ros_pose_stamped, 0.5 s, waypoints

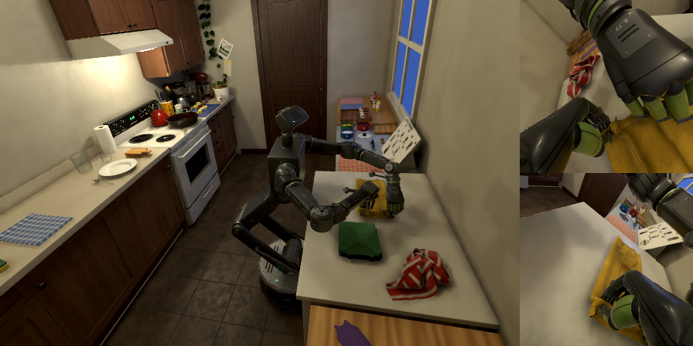R 424 -152 863, -1 -1 -100, 6 100 -1, 2, tips 16 42 122, 21 59 125, 4 59 124, -12 56 122, -28 58 109. L 551 -151 862, -1 -2 -100, -5 100 -2, 1, tips 16 -44 121, 21 -60 125, 4 -59 124, -12 -56 122, -27 -58 109. Base. Camera 298 -1379 1795, -27 83 -49, 96 25 -11
right_pose: {position: {x: 0.4241, y: -0.1525, z: 0.8633}, orientation: {x: -0.028, y: -1.000, z: 0.006, w: 0.007}}
right_gripper: {position: 0.0022}
right_thumb: {thumb_x: 0.0159, thumb_y: 0.0421, thumb_z: 0.1219}
right_index: {index_x: 0.0209, index_y: 0.0592, index_z: 0.1249}
right_middle: {middle_x: 0.0039, middle_y: 0.0594, middle_z: 0.1241}
right_ring: {ring_x: -0.0122, ring_y: 0.0560, ring_z: 0.1216}
right_little: {little_x: -0.0279, little_y: 0.0579, little_z: 0.1093}
left_pose: {position: {x: 0.5510, y: -0.1509, z: 0.8619}, orientation: {x: 0.026, y: -1.000, z: 0.010, w: 0.005}}
left_gripper: {position: 0.0009}
left_thumb: {thumb_x: 0.0163, thumb_y: -0.0435, thumb_z: 0.1211}
left_index: {index_x: 0.0210, index_y: -0.0597, index_z: 0.1248}
left_middle: {middle_x: 0.0036, middle_y: -0.0591, middle_z: 0.1241}
left_ring: {ring_x: -0.0125, ring_y: -0.0561, ring_z: 0.1216}
left_little: {little_x: -0.0274, little_y: -0.0581, little_z: 0.1091}
base: {forward: 0.0000, left: 0.0000, turn_left: 0.000}

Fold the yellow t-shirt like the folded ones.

right_pose: {position: {x: 0.4246, y: -0.1372, z: 0.9022}, orientation: {x: -0.028, y: -0.999, z: 0.016, w: 0.007}}
right_gripper: {position: 0.0000}
right_thumb: {thumb_x: 0.0170, thumb_y: 0.0522, thumb_z: 0.1181}
right_index: {index_x: 0.0202, index_y: 0.0513, index_z: 0.1220}
right_middle: {middle_x: 0.0039, middle_y: 0.0555, middle_z: 0.1231}
right_ring: {ring_x: -0.0121, ring_y: 0.0549, ring_z: 0.1216}
right_little: {little_x: -0.0279, little_y: 0.0571, little_z: 0.1093}
left_pose: {position: {x: 0.5510, y: -0.1367, z: 0.9010}, orientation: {x: 0.026, y: -0.999, z: 0.032, w: 0.004}}
left_gripper: {position: 0.0000}
left_thumb: {thumb_x: 0.0164, thumb_y: -0.0514, thumb_z: 0.1192}
left_index: {index_x: 0.0209, index_y: -0.0516, index_z: 0.1228}
left_middle: {middle_x: 0.0037, middle_y: -0.0560, middle_z: 0.1233}
left_ring: {ring_x: -0.0125, ring_y: -0.0560, ring_z: 0.1216}
left_little: {little_x: -0.0274, little_y: -0.0571, little_z: 0.1091}
